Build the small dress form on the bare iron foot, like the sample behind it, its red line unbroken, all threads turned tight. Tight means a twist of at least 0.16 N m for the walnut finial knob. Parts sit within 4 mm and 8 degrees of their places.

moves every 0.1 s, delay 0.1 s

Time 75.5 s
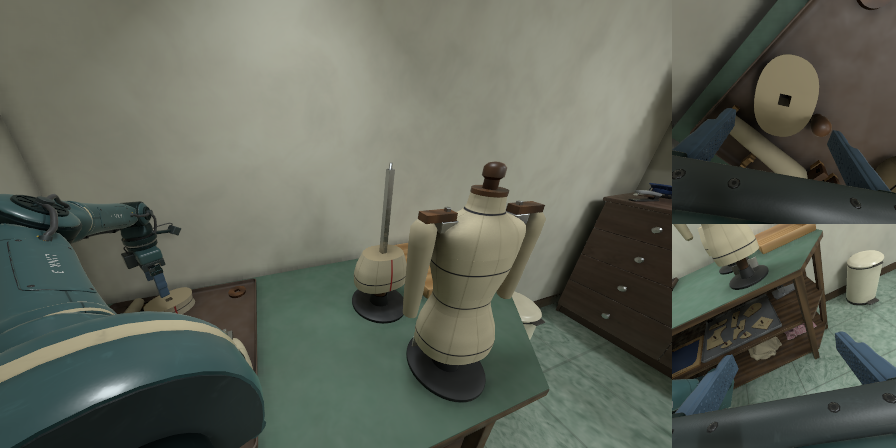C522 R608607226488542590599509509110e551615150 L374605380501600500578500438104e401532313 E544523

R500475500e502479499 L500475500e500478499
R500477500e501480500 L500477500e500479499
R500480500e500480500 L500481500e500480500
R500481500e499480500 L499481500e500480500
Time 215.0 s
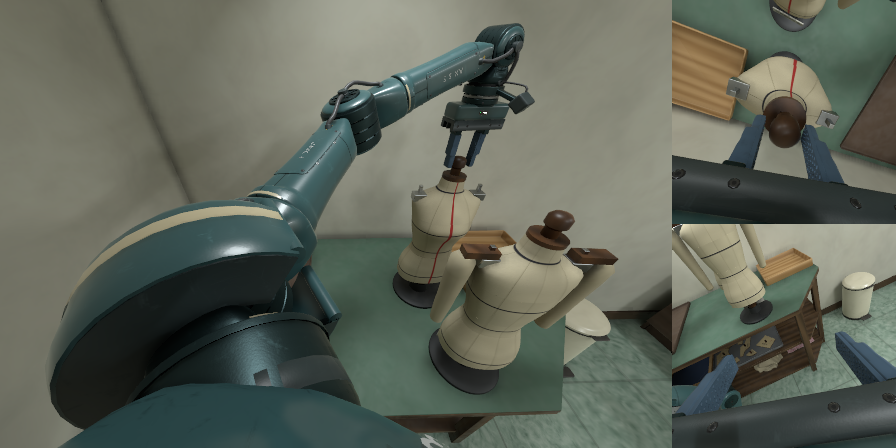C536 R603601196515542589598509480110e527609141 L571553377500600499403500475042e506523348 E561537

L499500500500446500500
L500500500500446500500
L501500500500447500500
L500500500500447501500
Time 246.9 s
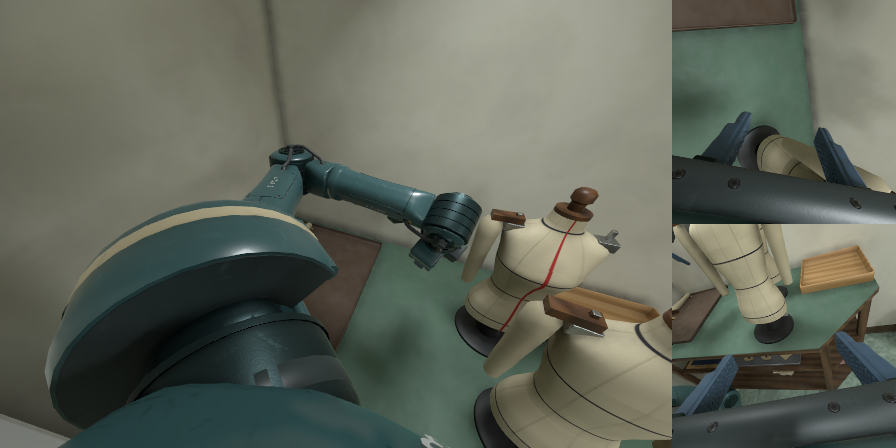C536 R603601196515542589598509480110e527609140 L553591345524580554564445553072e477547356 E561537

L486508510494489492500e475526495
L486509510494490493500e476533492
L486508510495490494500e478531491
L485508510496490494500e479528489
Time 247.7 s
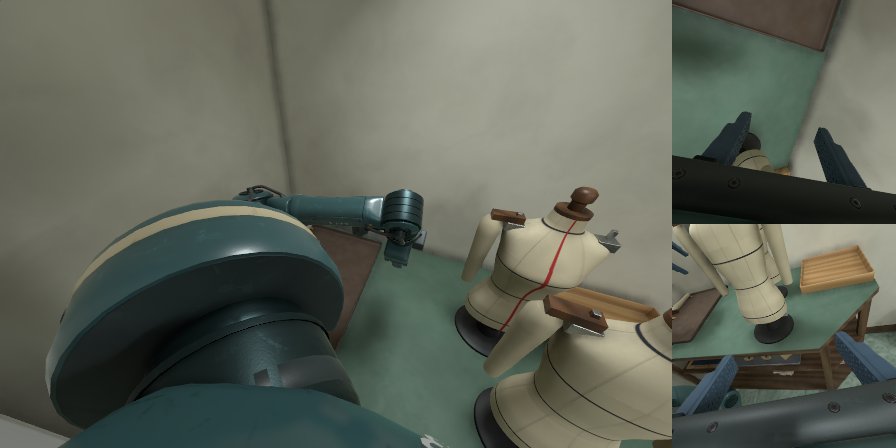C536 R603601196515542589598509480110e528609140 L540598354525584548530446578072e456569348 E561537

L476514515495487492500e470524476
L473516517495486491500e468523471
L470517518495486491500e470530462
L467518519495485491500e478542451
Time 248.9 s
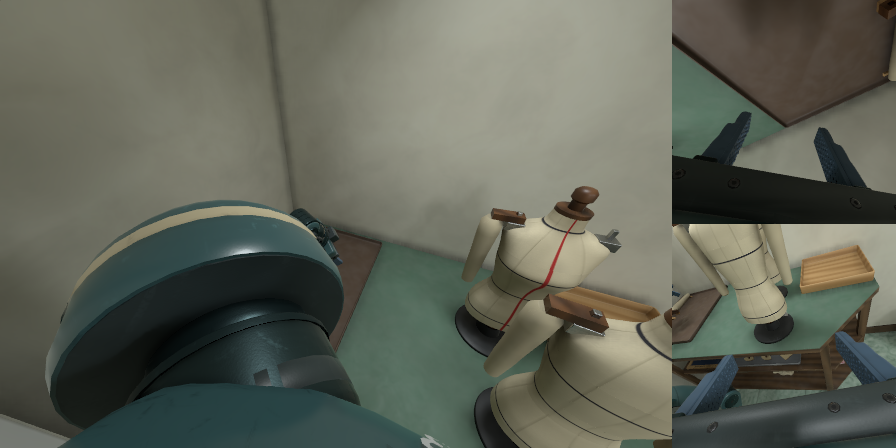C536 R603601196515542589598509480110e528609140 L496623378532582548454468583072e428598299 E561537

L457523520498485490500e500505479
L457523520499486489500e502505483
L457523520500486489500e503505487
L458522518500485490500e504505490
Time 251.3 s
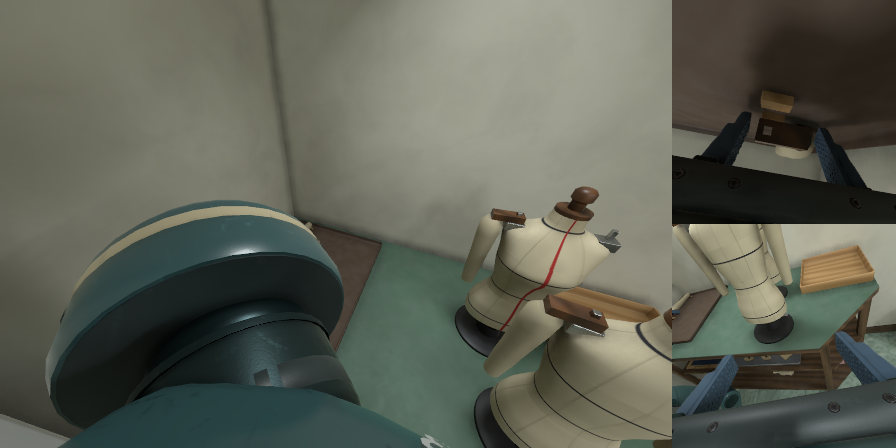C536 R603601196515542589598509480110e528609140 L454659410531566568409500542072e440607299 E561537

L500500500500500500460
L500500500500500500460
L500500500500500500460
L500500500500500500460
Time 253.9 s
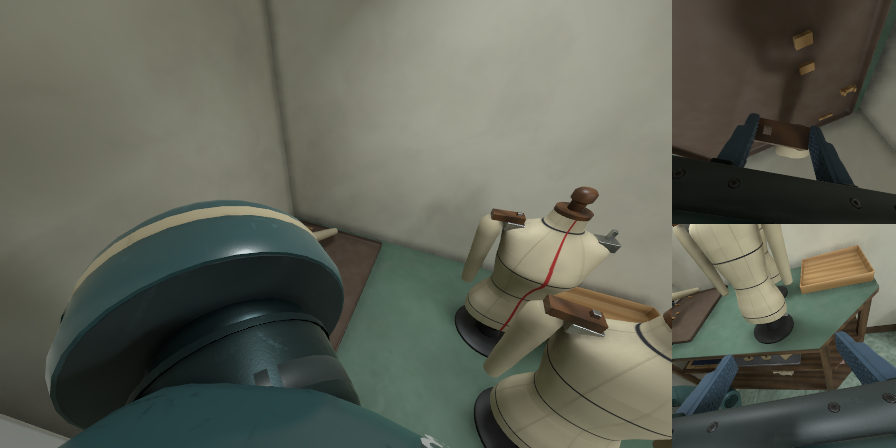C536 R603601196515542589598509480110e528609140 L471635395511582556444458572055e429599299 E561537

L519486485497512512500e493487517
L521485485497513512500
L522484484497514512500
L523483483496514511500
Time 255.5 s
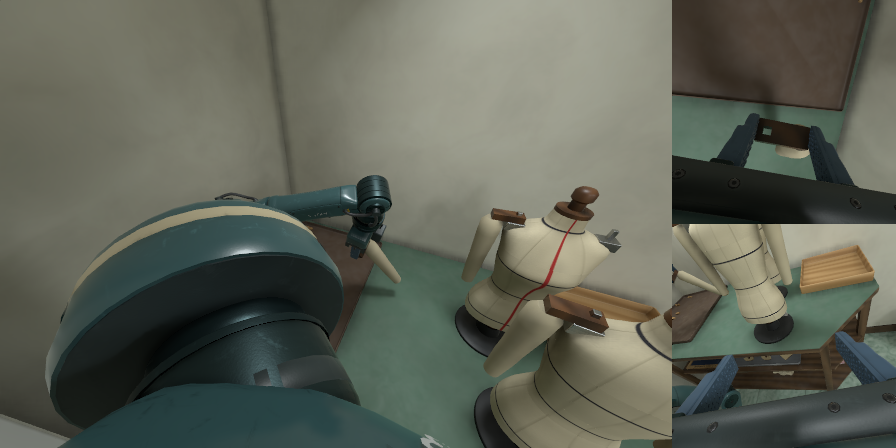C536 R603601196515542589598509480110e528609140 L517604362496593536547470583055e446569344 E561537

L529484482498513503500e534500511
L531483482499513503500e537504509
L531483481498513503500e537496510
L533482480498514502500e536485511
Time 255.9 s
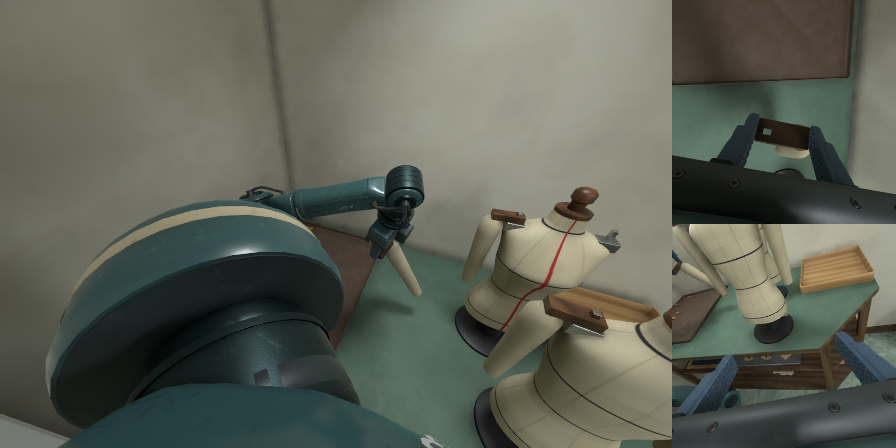C536 R603601196515542589598509480110e528609140 L530597354498594534564475573055e461569350 E561537

L535481479499515502500e537479510
L538480477500516502500e540477508
L540479476500517502500e544477504
L542478475501517502500e546479500
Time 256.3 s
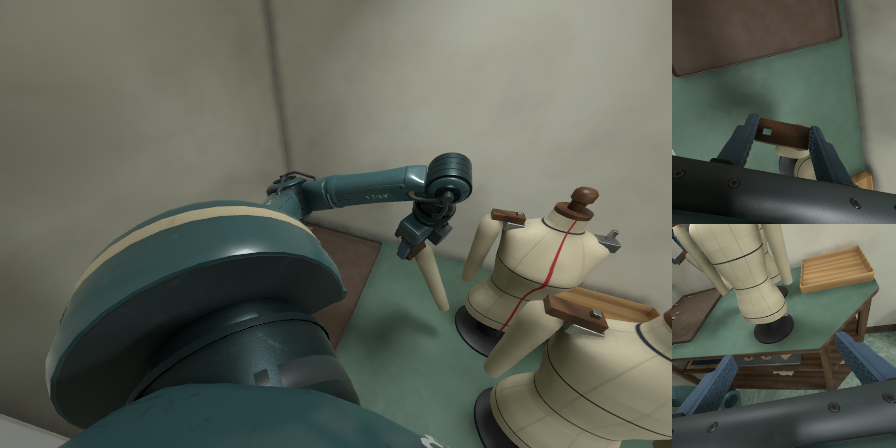C536 R603601196515542589598509480110e528609140 L545589345501595532580480557055e478560354 E561537

L543478475502517501500e546479496
L543479475502518501500e543475493
L543479475503518501500e540468491
L543479476504517500500e537463489
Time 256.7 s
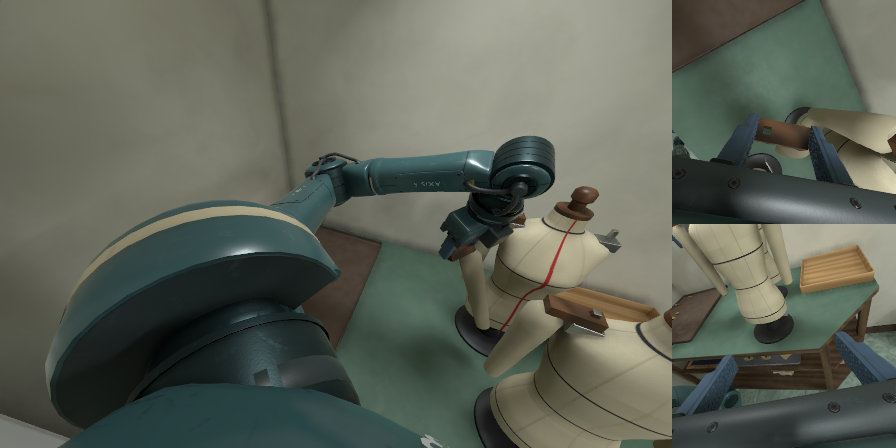C536 R603601196515542589598509480110e527609140 L564580334506594534593482533055e499550353 E561537

L542479476505517500500e535461484
L541480477507517501500e532460481
L540481478508517501500e530461477
L539482480508516501500e529471475
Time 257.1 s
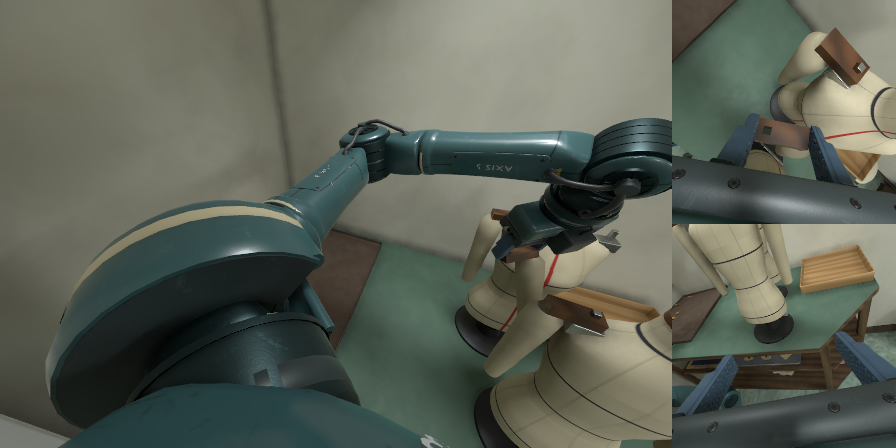C536 R603601196515542589597509480110e528609140 L583571324514591539598483506055e515533346 E561537

L537483481509515501500
L535484483511514502500
L533485484512513503500
L530487486513512503500
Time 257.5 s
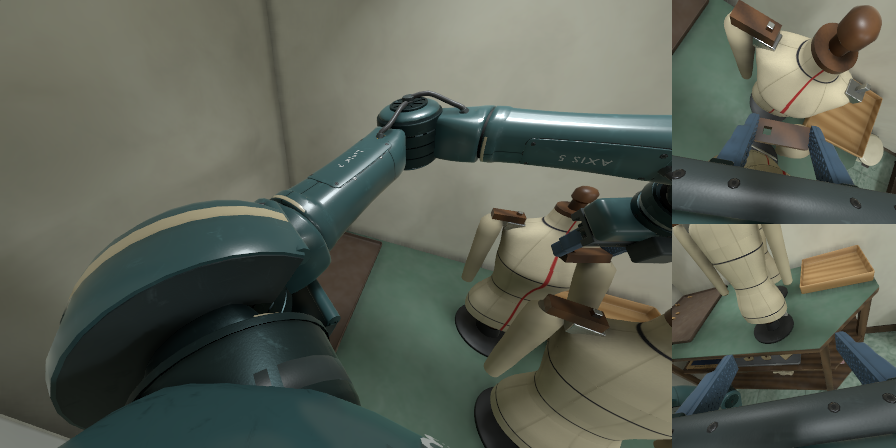C536 R603600196515542589598509480110e528609140 L600563315521585548597487480055e528523334 E561537

L527488487513511503500
L524490490511508503500
L520492492508505503500
L511495496505503501500
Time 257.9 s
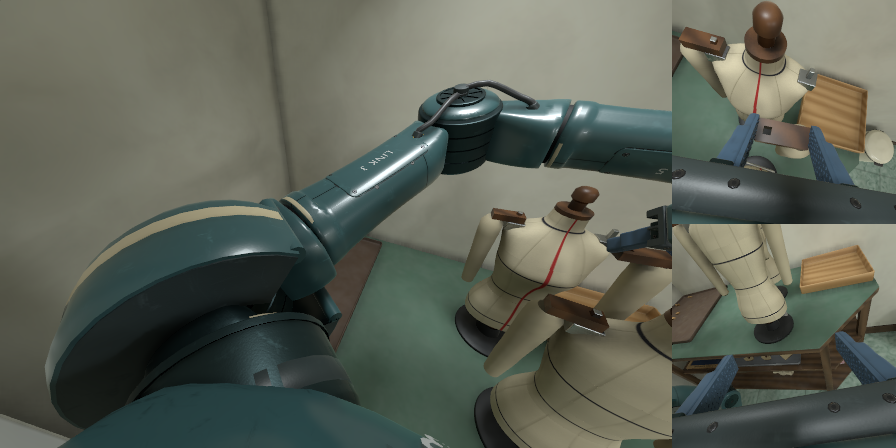C536 R603600196515542589598509480110e528609140 L612558310525577559593498464055e538519322 E561537

L503498499
hold
hold
L509502512499500501500
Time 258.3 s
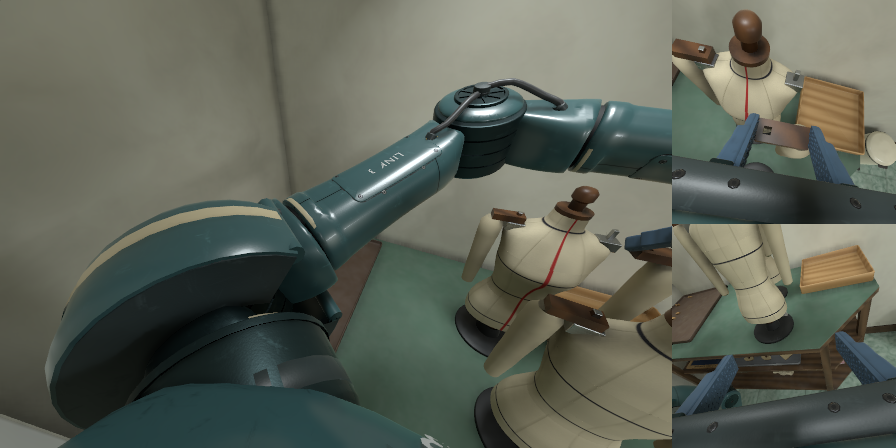C536 R603600196515542589598509480110e528609140 L615556309526574562592500461055e540518318 E561537

L519503525
L525505533
L526505534500501500500
L523504530
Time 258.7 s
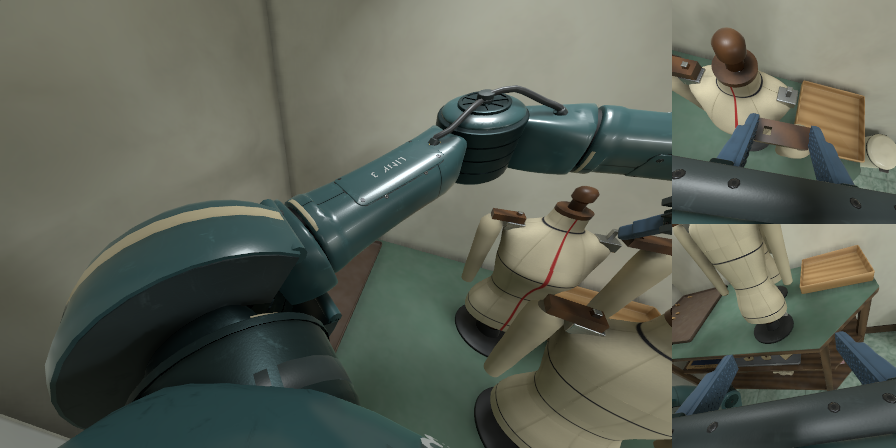C536 R603600196515542589598509480110e528609140 L622558318525575561592501461055e541521317 E561537

L519503525
L515505518
L510508513
L505511506
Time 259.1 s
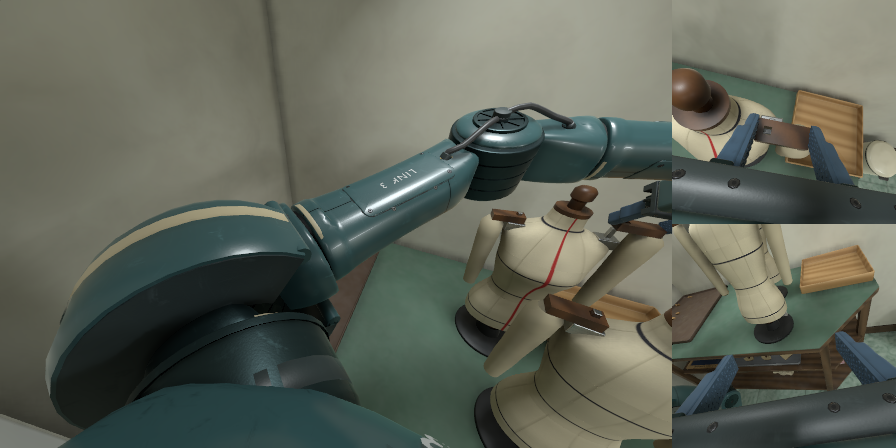C536 R603600196515542589598509480110e528609140 L631560330525575561592501461055e544524314 E561537

L501511501
L499508499
L499508500499500501500
L500508501
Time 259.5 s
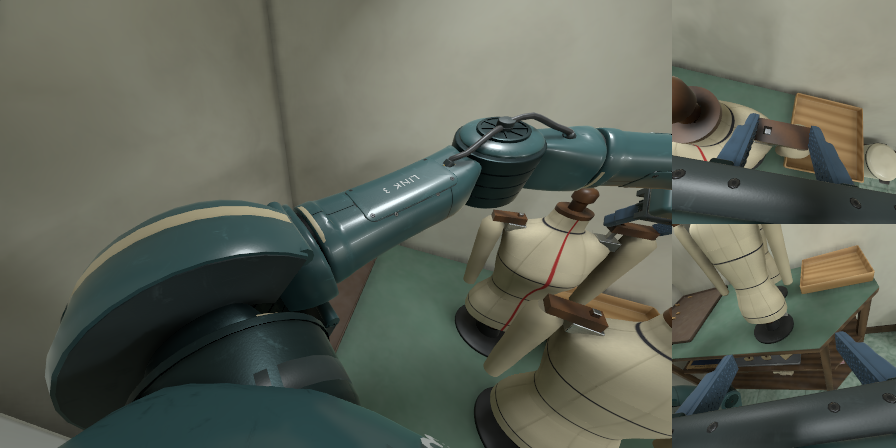C536 R604601196515542589598509480110e528609141 L632562331526574562592501460055e545526314 E561537

hold
hold
L499499500
L497491498
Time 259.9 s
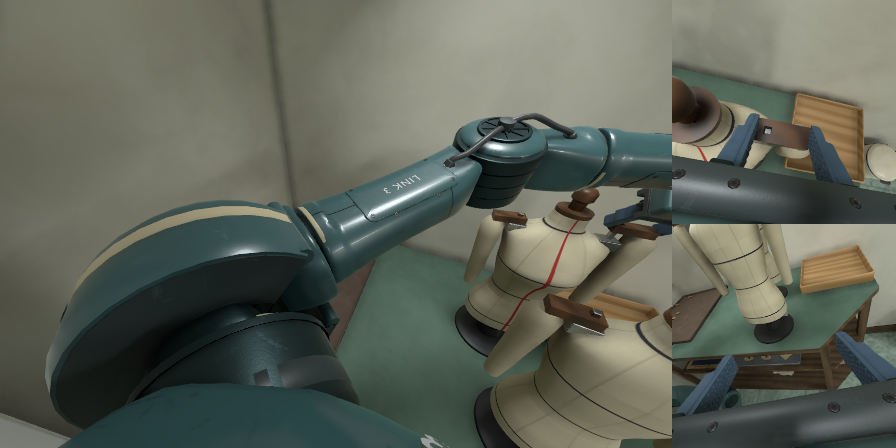C536 R604601196515542589598509480110e528609141 L632562331526574562592502460055e545526314 E561537

L491488489
L483491478
L480494474500499499500
L480496475
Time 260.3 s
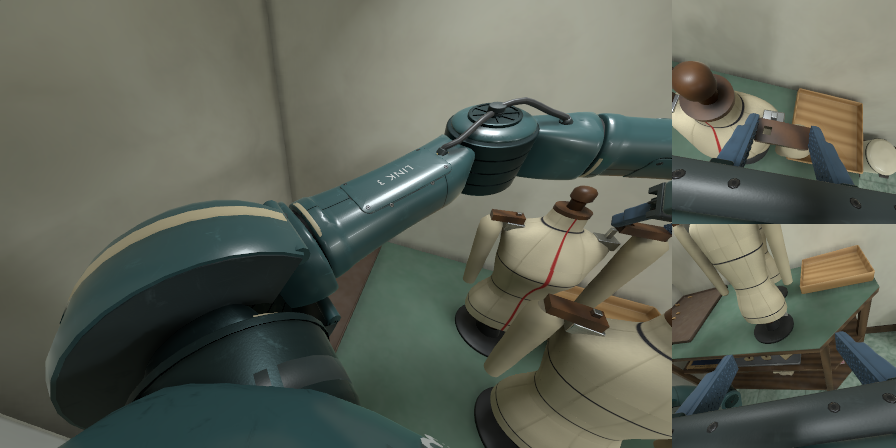C536 R603600196515542589598509480110e528609140 L627558324526575561592501460055e543523316 E561537

L480497474
L480496475
L483497478500499500500
L486498482
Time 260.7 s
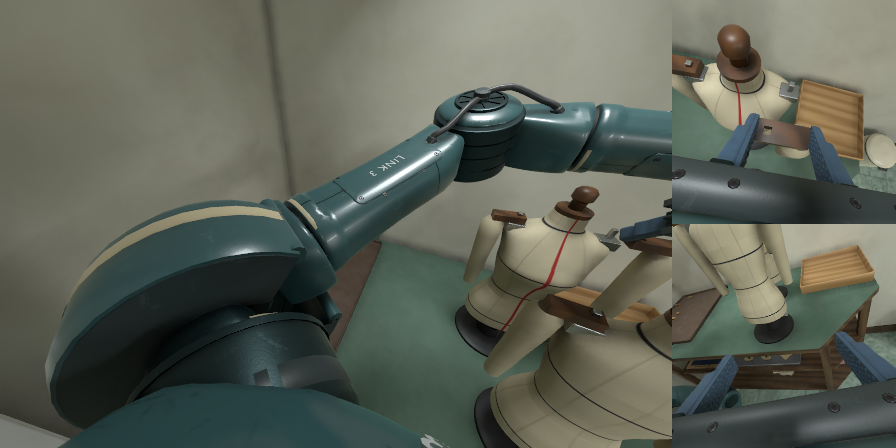C536 R603600196515542589598509480110e528609140 L618556313526575561592500461055e540520319 E561537

L492499490
hold
hold
hold
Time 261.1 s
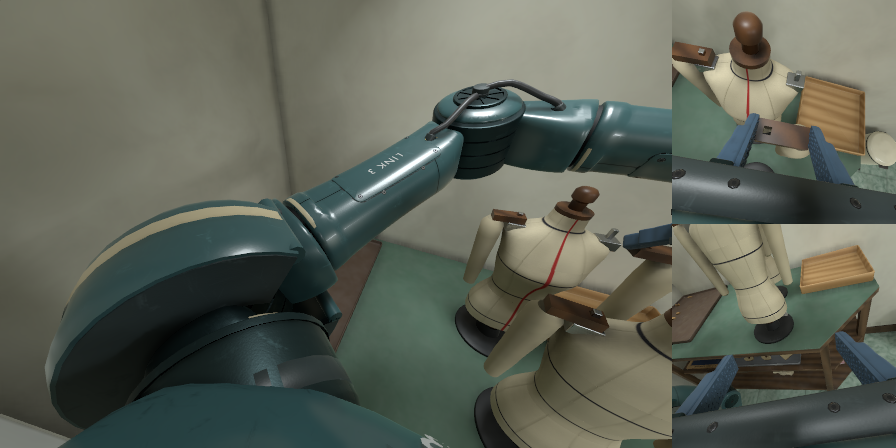C536 R603600196515542589598509480110e528609140 L615556310525575562592501462055e540519319 E561537

L510502511
L520503524
L525504532500499500500
L526505534
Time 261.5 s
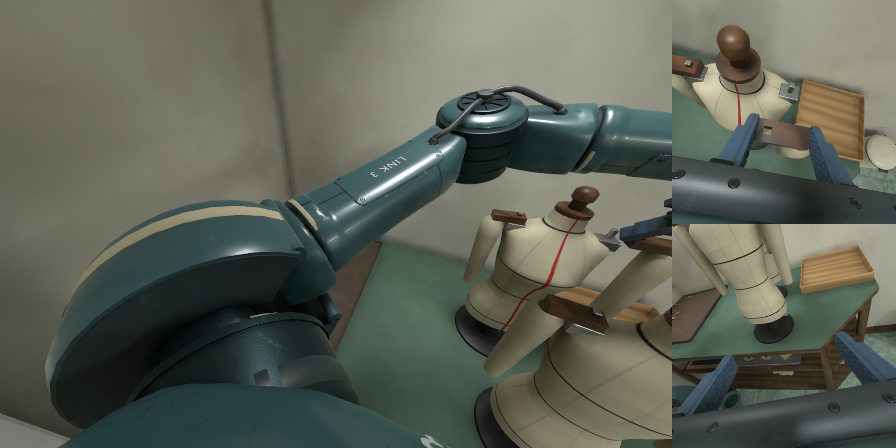C536 R603600196515542589598509480110e528609140 L621557317524575561593501462055e540520318 E561537

L524504530500500500500
L520503525
L514505518501500500500
L509508512
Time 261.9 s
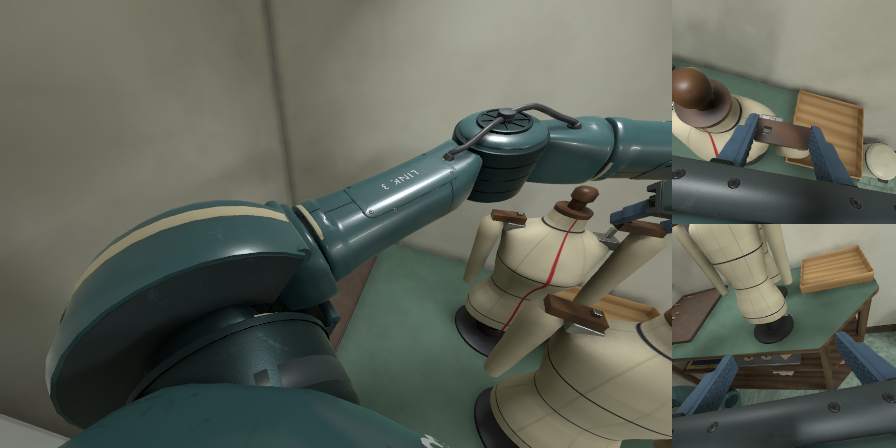C536 R603600196515542589598509480110e528609140 L631559329524575561593501463055e544524313 E561537

L505511506
L502511501
L500507500
hold
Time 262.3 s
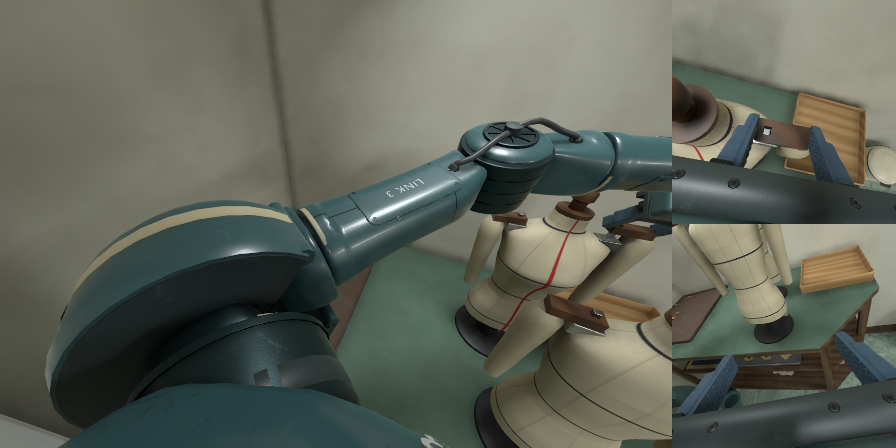C536 R603600196515542589598509480110e528609140 L632563331524575562593501463055e546527312 E561537

hold
hold
L500504499
L500507499
L500505500
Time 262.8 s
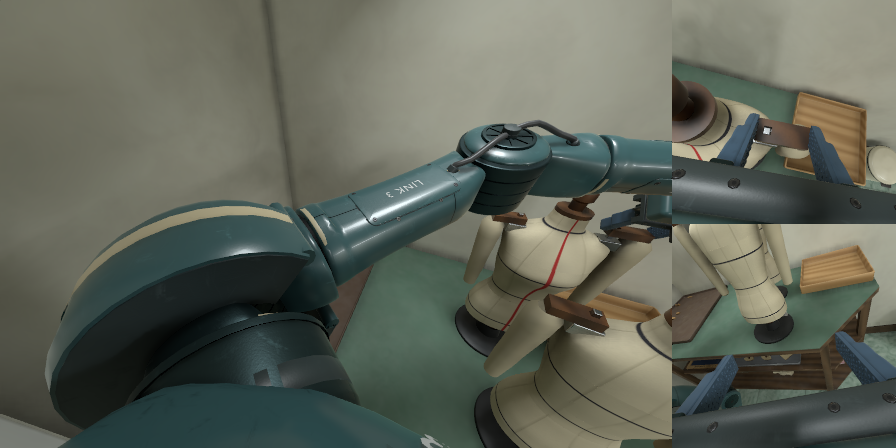C536 R603600196515542589598509480110e528609140 L632565331524575562593501463055e546527312 E561537

hold
hold
L500500500500500500510
L500500500500500500505
hold
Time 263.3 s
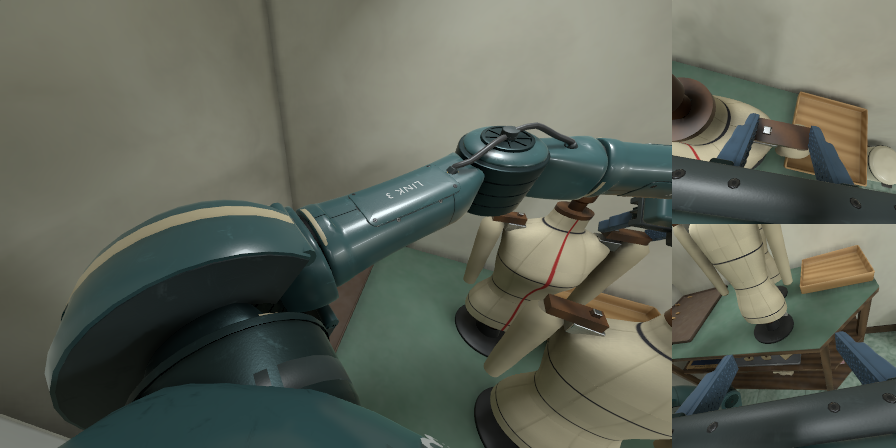C536 R603600196515542589598509480110e528609140 L632566332524575562593501463059e546528312 E561537

hold
hold
hold
hold
L497491492
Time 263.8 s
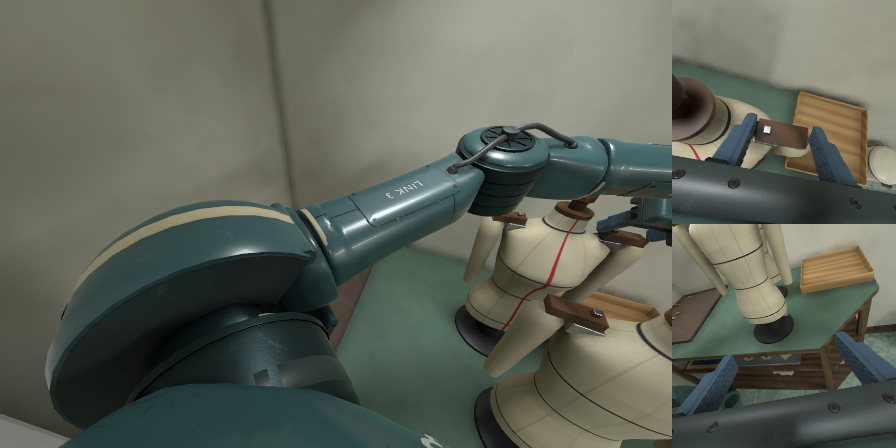C536 R603600196515542589598509480110e528609140 L632566332524575562593501463060e546528312 E561537

L494482485
L492475480
L492474478
L492475478
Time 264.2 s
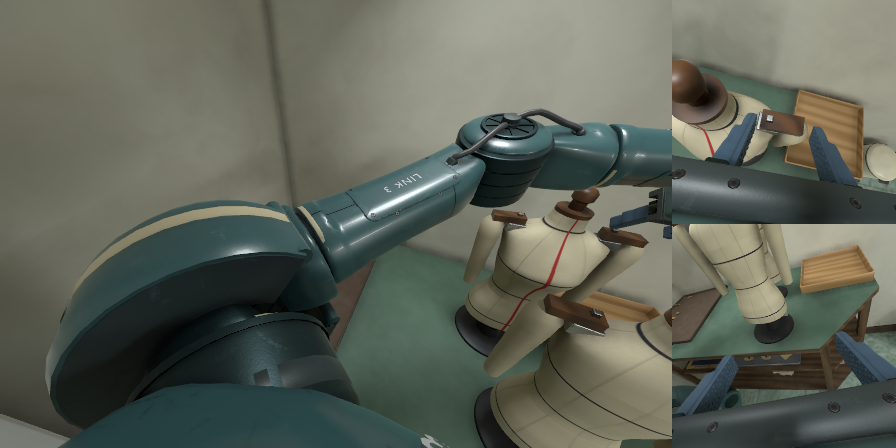C536 R603600196515542589598509480110e528609140 L630559326524575562593501463060e545524312 E561537

L493477481
L494481485
L496487490
L498493495
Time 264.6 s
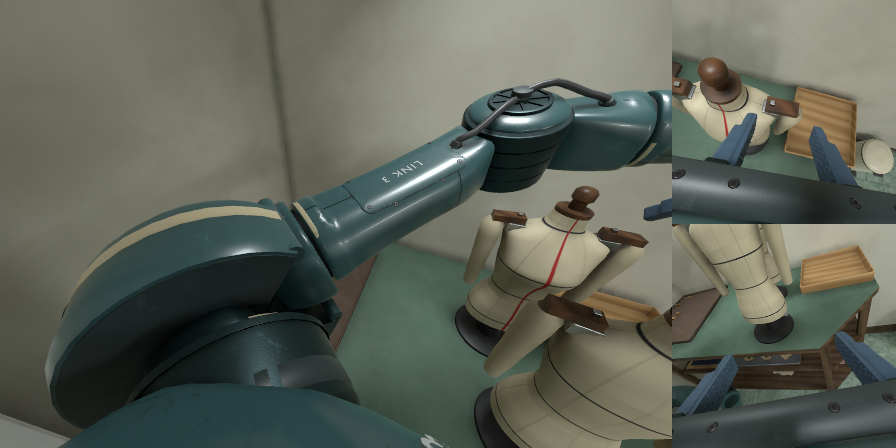C536 R603600196515542589598509480110e528609140 L627549317524575562593501463060e544518310 E561537

hold
hold
hold
hold
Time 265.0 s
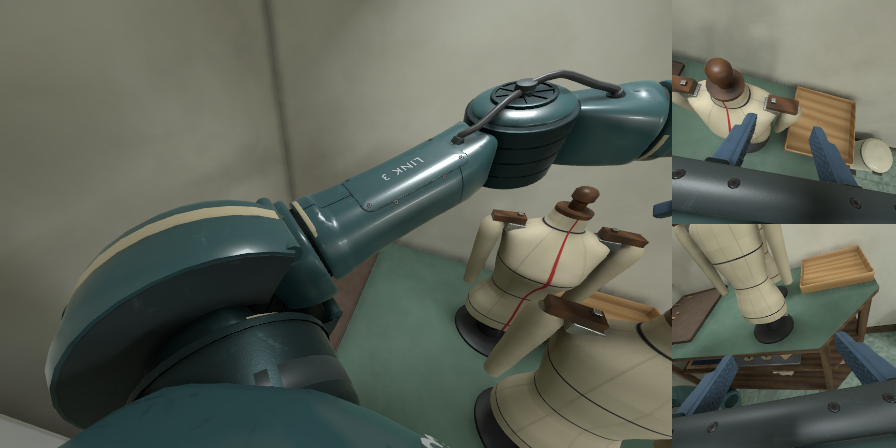C536 R603600196515542589598509480110e528609140 L626547316524575562593501463060e544517309 E561537

hold
hold
hold
hold
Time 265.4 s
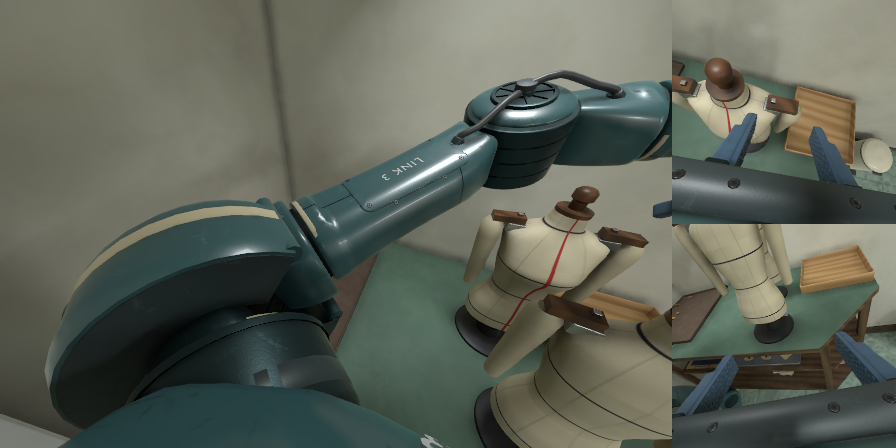C536 R603600196515542589598509480110e528609140 L627547316524575562593501463060e544517309 E561537

hold
hold
hold
hold
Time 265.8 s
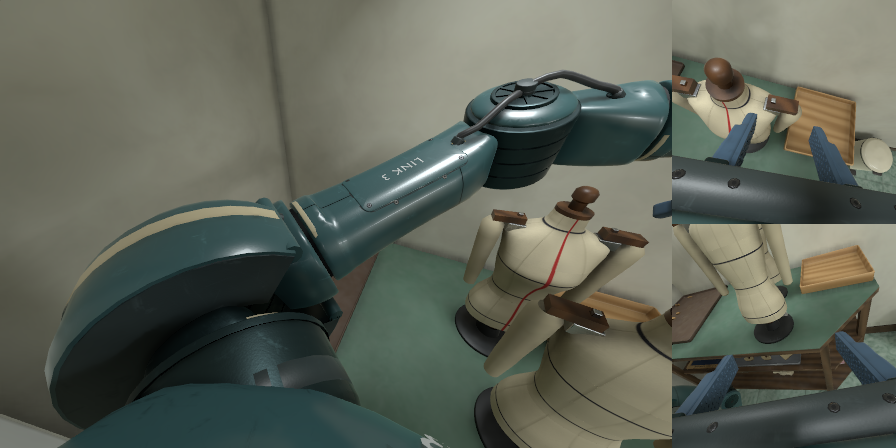C536 R603600196515542589598509480110e528609140 L627547316524575562593501463060e544517309 E561537

done
